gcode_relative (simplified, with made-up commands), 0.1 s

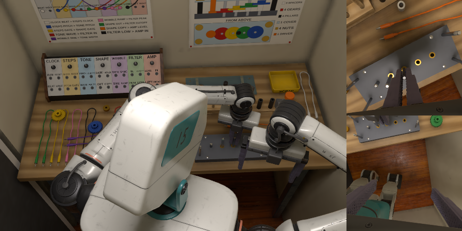R 280 -220 269, 0 0 -100, 0 -100 0, 128. L 478 -111 62, 0 0 -100, 0 -100 0, 8. Base. Camera -210 -135 1178, 54 20 -82, 30 -95 -3

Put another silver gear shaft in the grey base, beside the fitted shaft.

T2 G91 G1 X0.0 Y0.0 Z0.0 A0.0 B0.0 C0.0 S22.5
